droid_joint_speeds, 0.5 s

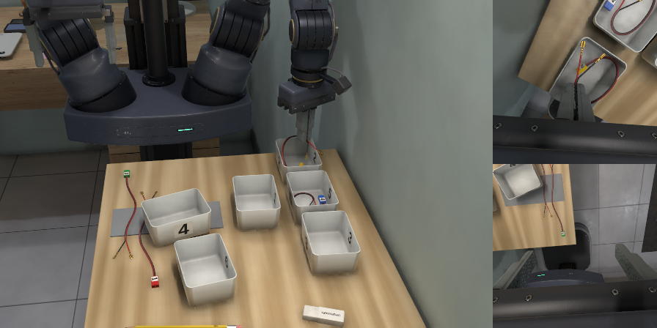R joints -24 19 3 80 -19 91 29, 435 -119 292, 0 0 -100, 0 -100 0, 110. L joints -4 15 -15 112 -20 51 28, 394 301 84, 0 0 -100, 44 -90 0, 2. Torso joints 444. Camera 1345 49 659, -82 11 -55, 13 99 1

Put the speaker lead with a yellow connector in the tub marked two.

[0.00, 0.00, 0.00, 0.00, 0.00, 0.00, 0.00, 0.00, 0.19, 0.15, 0.11, 0.12, -0.09, -0.28, -0.83, 0.96, 0.000]
